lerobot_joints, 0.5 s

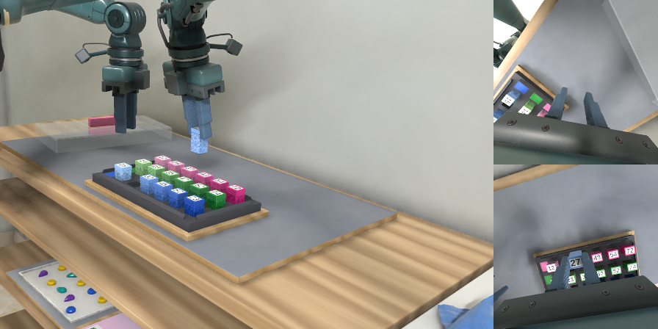R joints 103 -2 -108 77 -83 70 63, 492 85 126, 20 5 -98, 24 -97 0, 24. L joints 102 61 -111 113 91 -78 7, 417 276 95, 0 0 -100, 68 73 0, 33. Torso joints 363. Base. Camera 83 -792 358, 48 83 -29, 87 -49 6
{"right_j1.pos": 102.7, "right_j2.pos": -1.8, "right_j3.pos": -108.3, "right_j4.pos": 76.6, "right_j5.pos": -83.5, "right_j6.pos": 69.9, "right_j7.pos": 63.4, "right_grip.pos": 21, "left_j1.pos": 101.7, "left_j2.pos": 60.8, "left_j3.pos": -110.9, "left_j4.pos": 112.6, "left_j5.pos": 91.4, "left_j6.pos": -78.0, "left_j7.pos": 7.4, "left_grip.pos": 30, "t1.pos": 363.0, "forward.pos": 0.0, "left.pos": 0.0, "turn_left.pos": 0.0}

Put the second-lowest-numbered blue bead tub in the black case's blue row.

{"right_j1.pos": 106.6, "right_j2.pos": -0.8, "right_j3.pos": -108.5, "right_j4.pos": 97.2, "right_j5.pos": -87.2, "right_j6.pos": 68.2, "right_j7.pos": 82.6, "right_grip.pos": 12, "left_j1.pos": 103.9, "left_j2.pos": 74.3, "left_j3.pos": -112.9, "left_j4.pos": 99.1, "left_j5.pos": 92.3, "left_j6.pos": -80.2, "left_j7.pos": 14.6, "left_grip.pos": 30, "t1.pos": 362.7, "forward.pos": 0.0, "left.pos": 0.0, "turn_left.pos": 0.0}
